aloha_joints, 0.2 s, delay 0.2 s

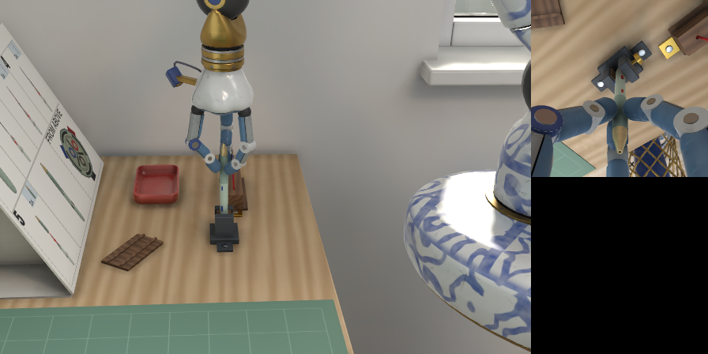R joints -27 29 -3 104 3 47 139, 475 191 124, 0 1 -100, -45 -89 0, 8, tips 0 -11 145, 10 6 145, -12 5 146. Torso joints 532. Camera -218 1006 616, 54 -72 -43, -79 -61 2
[-0.475, 0.507, -0.061, 1.813, 0.050, 0.824, 2.427, 0.06, 0.000, -0.011, 0.145, 0.010, 0.006, 0.145, -0.012, 0.005, 0.146, 0.532]

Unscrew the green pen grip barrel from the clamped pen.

[-0.293, 0.515, 0.175, 1.803, -0.109, 0.827, 1.651, 0.00, 0.000, -0.005, 0.142, 0.001, 0.000, 0.140, 0.004, 0.002, 0.138, 0.532]
